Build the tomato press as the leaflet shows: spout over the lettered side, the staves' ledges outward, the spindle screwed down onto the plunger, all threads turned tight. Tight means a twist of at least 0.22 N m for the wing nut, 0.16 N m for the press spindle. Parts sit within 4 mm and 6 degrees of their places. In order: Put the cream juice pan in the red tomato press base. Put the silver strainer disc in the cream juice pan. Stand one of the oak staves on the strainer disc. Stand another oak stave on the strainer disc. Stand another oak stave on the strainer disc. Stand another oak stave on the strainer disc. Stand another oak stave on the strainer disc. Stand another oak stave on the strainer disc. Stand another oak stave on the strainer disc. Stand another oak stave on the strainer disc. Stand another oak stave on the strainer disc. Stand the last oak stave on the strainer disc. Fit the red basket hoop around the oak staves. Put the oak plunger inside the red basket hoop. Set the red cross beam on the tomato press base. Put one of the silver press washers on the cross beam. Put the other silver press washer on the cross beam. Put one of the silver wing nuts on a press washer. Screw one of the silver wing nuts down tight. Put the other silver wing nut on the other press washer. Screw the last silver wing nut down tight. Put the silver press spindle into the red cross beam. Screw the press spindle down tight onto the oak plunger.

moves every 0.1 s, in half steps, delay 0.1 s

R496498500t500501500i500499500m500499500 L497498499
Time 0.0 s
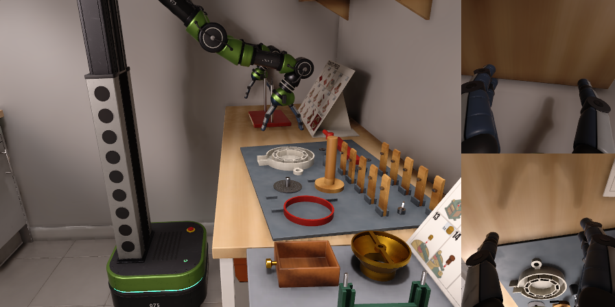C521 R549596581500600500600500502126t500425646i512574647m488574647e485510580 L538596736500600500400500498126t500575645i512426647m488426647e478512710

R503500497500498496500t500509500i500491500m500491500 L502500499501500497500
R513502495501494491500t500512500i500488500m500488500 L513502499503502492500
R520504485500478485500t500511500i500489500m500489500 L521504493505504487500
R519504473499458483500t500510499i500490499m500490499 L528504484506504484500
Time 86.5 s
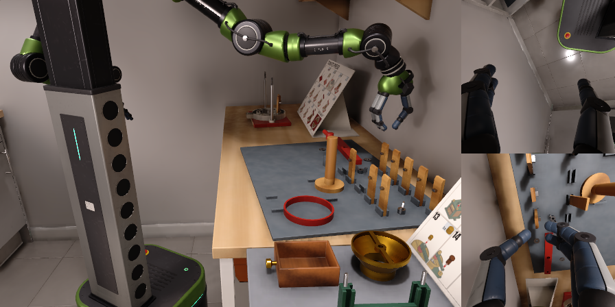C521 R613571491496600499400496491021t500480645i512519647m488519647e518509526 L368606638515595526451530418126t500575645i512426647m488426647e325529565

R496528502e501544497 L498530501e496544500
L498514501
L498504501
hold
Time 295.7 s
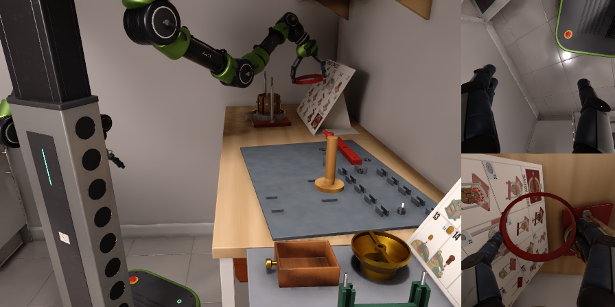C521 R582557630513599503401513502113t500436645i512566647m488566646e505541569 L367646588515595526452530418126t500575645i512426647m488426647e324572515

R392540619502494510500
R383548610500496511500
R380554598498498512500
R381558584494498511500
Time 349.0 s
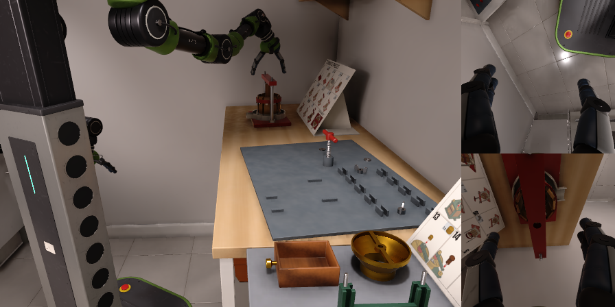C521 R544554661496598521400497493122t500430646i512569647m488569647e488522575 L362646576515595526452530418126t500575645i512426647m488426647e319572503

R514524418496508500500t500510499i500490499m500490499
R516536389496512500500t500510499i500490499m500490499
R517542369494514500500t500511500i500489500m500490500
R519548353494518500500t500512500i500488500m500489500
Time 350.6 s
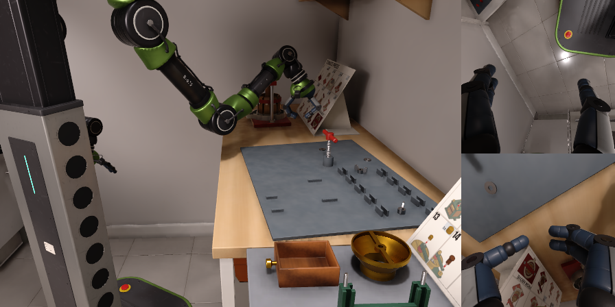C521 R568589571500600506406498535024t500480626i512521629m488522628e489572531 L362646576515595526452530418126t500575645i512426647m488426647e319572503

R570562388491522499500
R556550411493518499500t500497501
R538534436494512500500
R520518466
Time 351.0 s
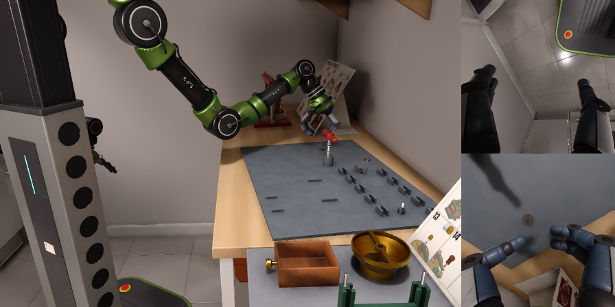C521 R580599553500600502411499546033t500474629i512525630m488525631e492573523 L362646576515595526452530418126t500575645i512426647m488426647e319572503

R506506484497504499500
hold
R497498499
hold
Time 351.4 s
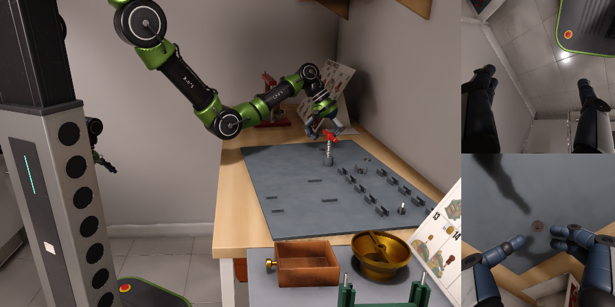C521 R582601550500600500413500548033t500474629i512525630m488525631e493573522 L362646576515595526452530418126t500575645i512426647m488426647e319572503

hold
hold
R496498502
R497498503
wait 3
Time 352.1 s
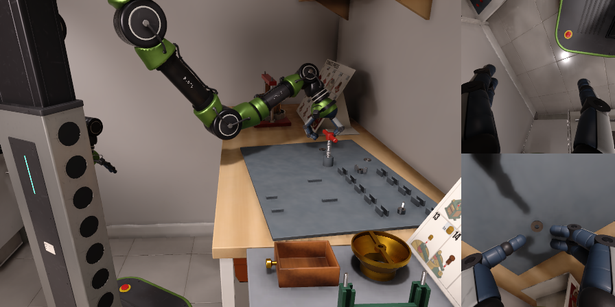C521 R581601551500600500412500548033t500474629i512525630m488525631e493572522 L362646576515595526452530418126t500575645i512426647m488426647e319572503

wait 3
R497510499
R499522498
R498538496
R498544496
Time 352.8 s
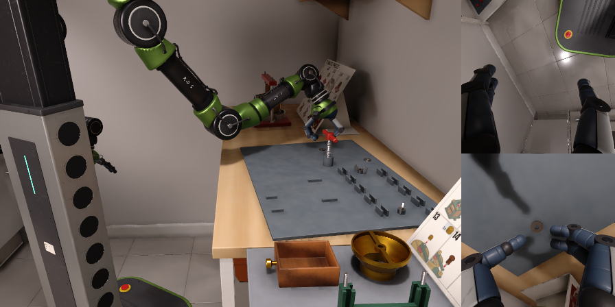C521 R582603551500600500412500548033t500474629i512525630m488525631e493573522 L362646576515595526452530418126t500575645i512426647m488426647e319572503

R497540499
R497530499
hold
hold
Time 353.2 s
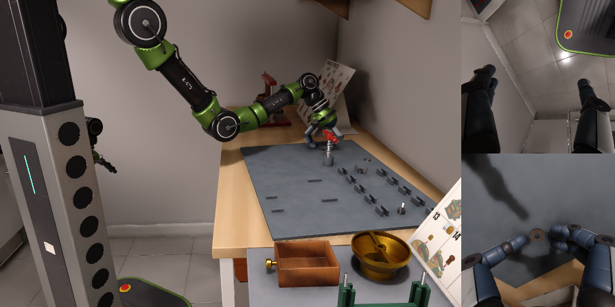C521 R582610550500600500412500548033t500474629i512525630m488525631e491574521 L362646576515595526452530418126t500575645i512426647m488426647e319572503

hold
Rt500505500i500495500m500495500
hold
Rm500495500
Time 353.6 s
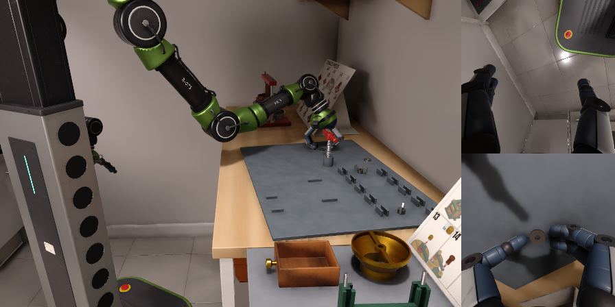C521 R582610550500600500412500548027t500477629i512522630m488522631e491574521 L362646576515595526452530418126t500575645i512426647m488426647e319572503

Rt500504500i500495500m500495500
Rt500504500i500495500m500495500
Rt500504501i500495500m500495500
Rt500504501i500495500m500495500
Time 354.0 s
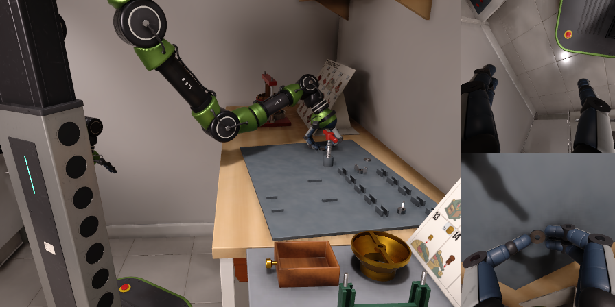C521 R582610550500600500412500548018t500481629i512517630m488517631e491574521 L362646576515595526452530418126t500575645i512426647m488426647e319572503

Rt500504501i500495500m500495500
Rt500504500i500495500m500495500
Rt500499500i500495500m500499500
Rt500501499i500499499m500499499
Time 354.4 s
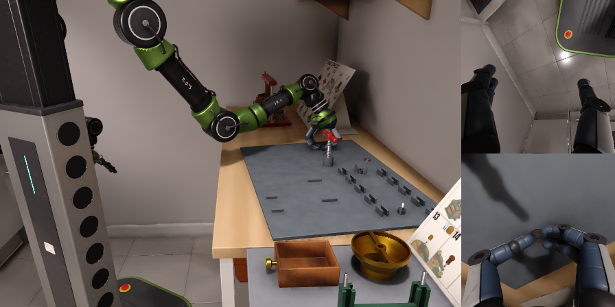C521 R582610550500600500412500548011t500485629i512513631m488513631e491574521 L362646576515595526452530418126t500575645i512426647m488426647e319572503

Rt500503498i500498498m500498498
hold
R499496498m500497499
R497488499
R497478499
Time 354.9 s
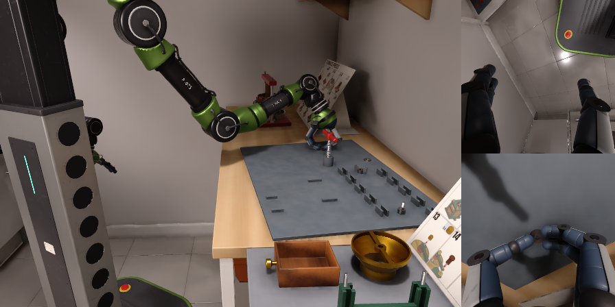C521 R582610550500600500412500548010t500485628i512513630m488513631e491574521 L362646576515595526452530418126t500575645i512426647m488426647e319572503

R497472499
R497470499
R497476499
hold
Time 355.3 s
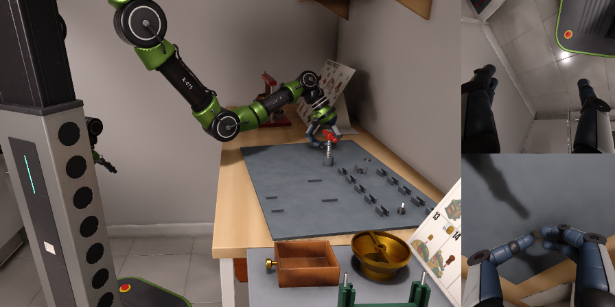C521 R581607550500600500412500548010t500485629i512512630m488513631e492574521 L362646576515595526452530418126t500575645i512426647m488426647e319572503

hold
hold
hold
R505478507
R513454516
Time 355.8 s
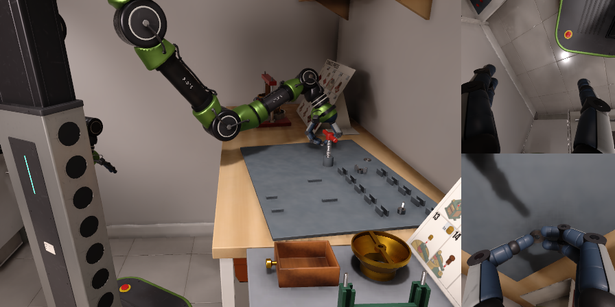C521 R581605550500600500412500548010t500485629i512512630m488513631e492573521 L362646576515595526452530418126t500575645i512426647m488426647e319572503

R528414530501498497500
R537382543
R545356551501500497500
R549342555501500497500
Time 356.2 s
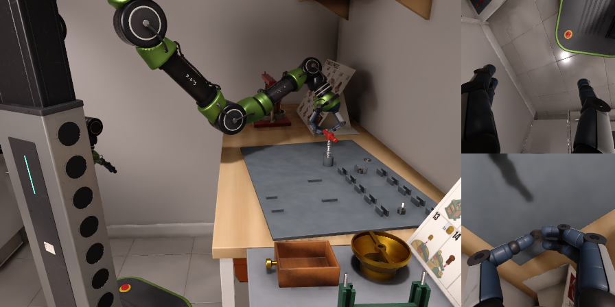C521 R587591556501600500412501548010t500485629i512512630m488513631e501564528 L362646576515595526452530418126t500575645i512426647m488426647e319572503

R549342555500500496500
R544350553
R533378543
R523410529
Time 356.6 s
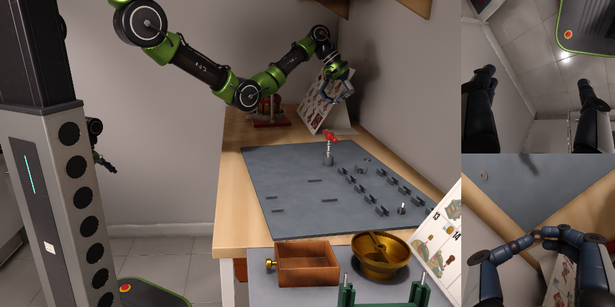C521 R595568564502600500412502548010t500485629i512512630m488513631e510551534 L362646576515595526452530418126t500575645i512426647m488426647e319572503

R512450514
R505476507501500497500
hold
Rt500504499i500499500m500497498
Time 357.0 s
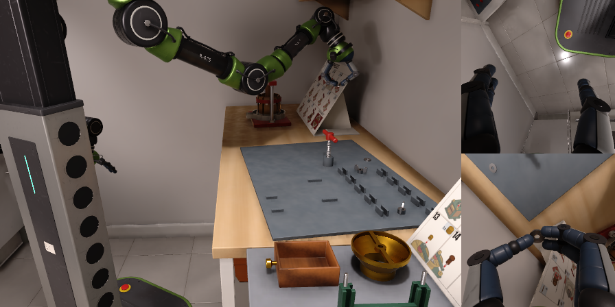C521 R598556568503600500412502548010t500485629i512512630m488513631e515541538 L362646576515595526452530418126t500575645i512426647m488426647e319572503

hold
B500500501
Rt500503498i500499500 B501500508
Rt500502498m500498498 B501499520
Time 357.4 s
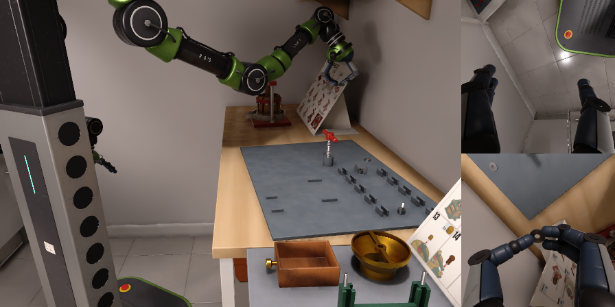C521 R598556569504600501412503548010t500485629i512513631m488513631e515541539 L362646576515595526452530418126t500575645i512426647m488426647e319572502

B502498535
Rt500502499m500498499 B503498549
B504498560
B505498567
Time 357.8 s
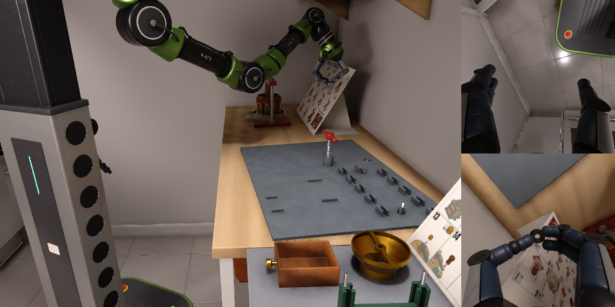C521 R592556589503600501408503539010t500485629i512513631m488513630e512541551 L357646574512595527460530414126t500575645i512426647m488426647e320572497

B505497573
B505497575
B505497574
B505497568
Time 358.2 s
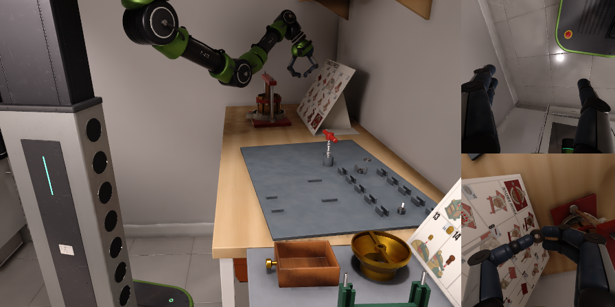C521 R573556631503600502402503519010t500485629i512513631m488513630e502541577 L345646568506595529478530407126t500575645i512426647m488426647e326572485

B504498561
B503498550
B503499537
B502499523
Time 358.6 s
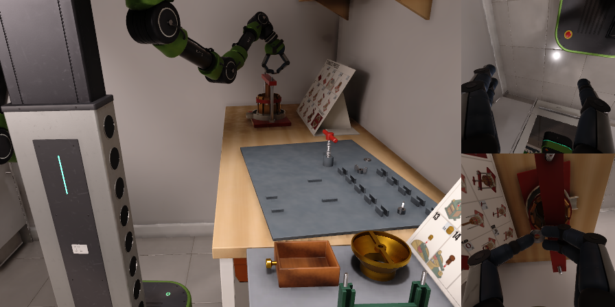C521 R549556664503600502400503501010t500485629i512513631m488513630e489541598 L337646561501595530495530405126t500575645i512426647m488426647e332572476

hold
R498498496
hold
hold
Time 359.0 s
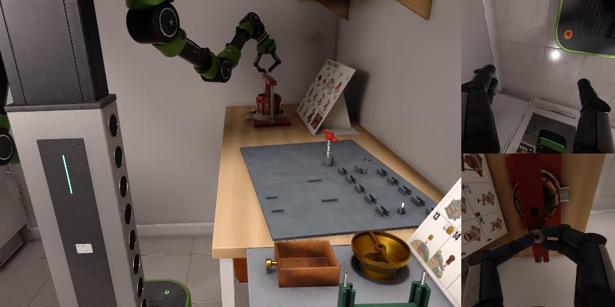C521 R543556671503600502400503497010t500485629i512513631m488513630e486542603 L335646559500595530499530405126t500575645i512426647m488426647e334572474

hold
hold
hold
hold
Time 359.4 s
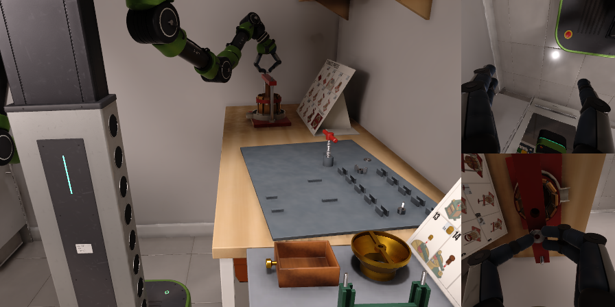C521 R543556671503600502400503497010t500485629i512513631m488513630e486542603 L335646559500595530499530405126t500575645i512426647m488426647e334572474

R497492514
R496484536501500497500
R491474567503500497500
R489468583503500497500
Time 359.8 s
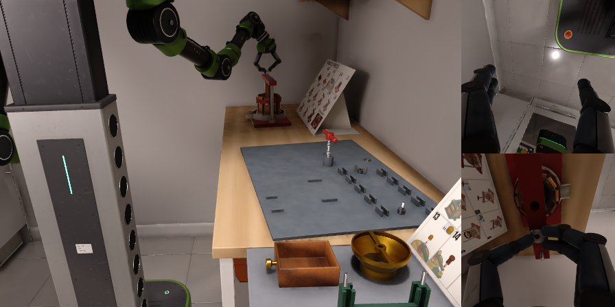C521 R543555676503600503400503497010t500485629i512513631m488513630e486536606 L335646559500595530499530405126t500575645i512426647m488426647e334572474

R490470576503502497500
R491476556503502497500t500503498
R493486529i500498499m500498500
hold
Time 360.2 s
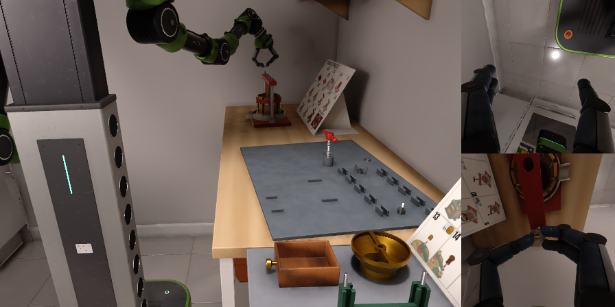C521 R542551687505600504400505498010t500485629i512513631m488513630e485525611 L335646559500595530499530405126t500575645i512426647m488426647e334572474

R498496501
Rm500498499
hold
hold
hold
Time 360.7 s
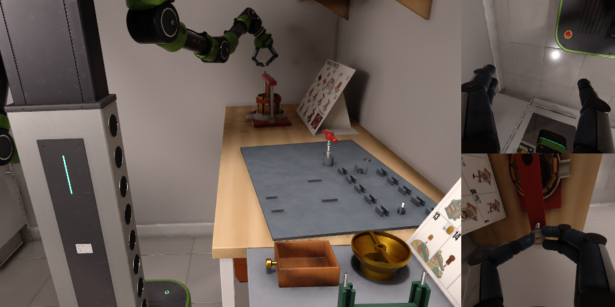C521 R541551688505600504400505498010t500486628i512513631m488513631e485523612 L335646559500595530499530405126t500575645i512426647m488426647e334572474

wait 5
R499504498498500501500
R499510498496498500500
R500520500494498500500
R500526500
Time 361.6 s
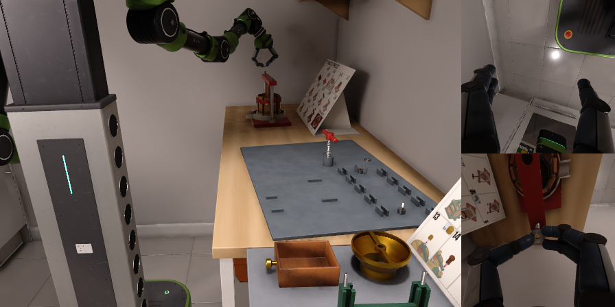C521 R542552688505600503400505498010t500486628i512513631m488513631e485523612 L335646559500595530499530405126t500575645i512426647m488426647e334572474

R499528498496500502500
R499526498
R499524498
R498524496
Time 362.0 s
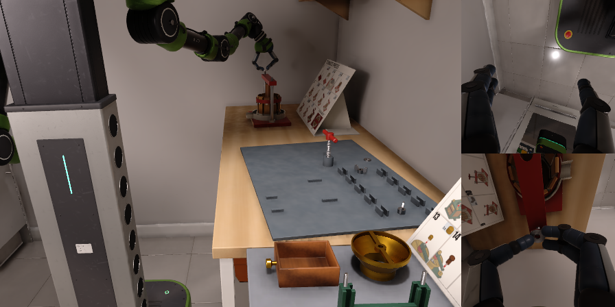C521 R542556688504600500400504497010t500486628i512513631m488513631e485522612 L335646559500595530499530405126t500575645i512426647m488426647e334572474

R498520496
R498514496
R497506499
hold
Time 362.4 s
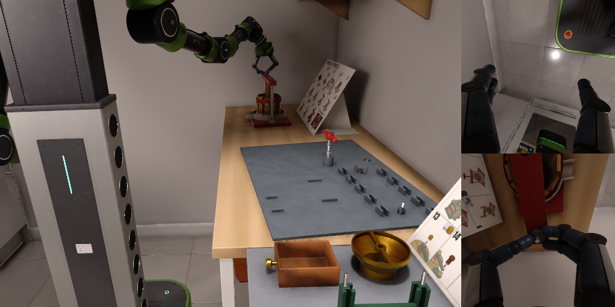C521 R542560688504600500400504497010t500486628i512513631m488513631e485524612 L335646559500595530499530405126t500575645i512426647m488426647e334572474

hold
Rt500502499
Rt500501500i500499500m500499500
Rt500499500i500501500m500501500
Rt500498500i500503500m500503500
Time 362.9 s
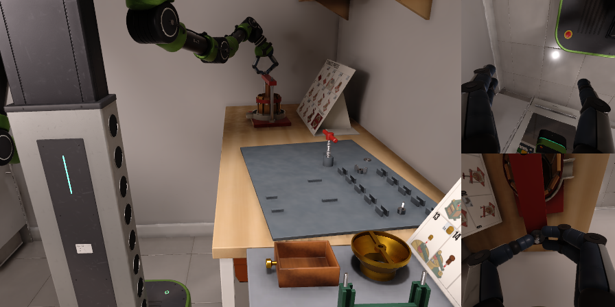C521 R542561688504600500400504497010t500485628i512513631m488513631e485524612 L335646559500595530499530405126t500575645i512426647m488426647e334572474

Rt500496500i500504500m500504500
Rt500495500i500505500m500505500
Rt500489501i500513500m500513500
Rt500492501i500513500m500514500
Ri500512500m500513500
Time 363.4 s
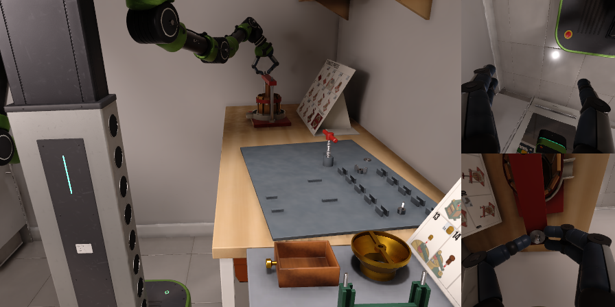C521 R542561688504600500400504497026t500477629i512521630m488521630e485524612 L335646559500595530499530405126t500575645i512426647m488426647e334572474

Ri500504500m500505500
R499494498i500499500m500499500
R498486496i500497500m500496500
R498478494
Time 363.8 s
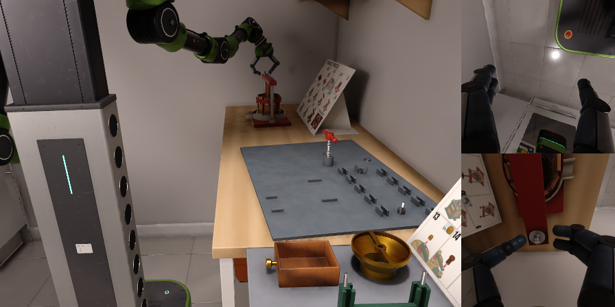C521 R542561688504600500400504497036t500474629i512527630m488528630e485524612 L335646559500595530499530405126t500575645i512426647m488426647e334572474

R499468487
R499464477
R499470457
R500480437
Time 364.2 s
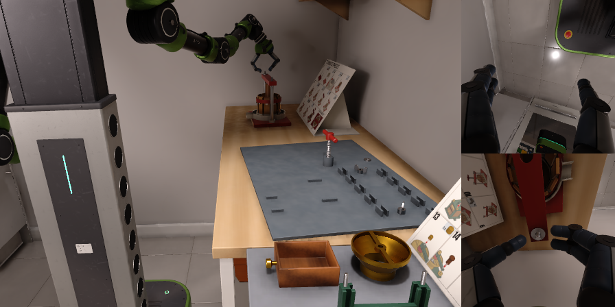C521 R542557687504600501400504497034t500474629i512526630m488525630e485525611 L335646559500595530499530405126t500575645i512426647m488426647e334572474

R499490420
R498494416498500501500
R496496428
R496498443
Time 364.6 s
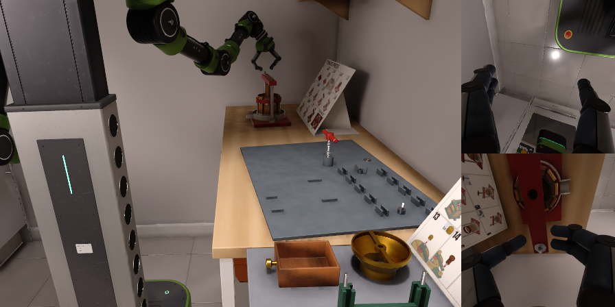C521 R542554674504600501400504497034t500474629i512526630m488525630e485539604 L335646559500595530499530405126t500575645i512426647m488426647e334572474

R497498467
hold
hold
hold
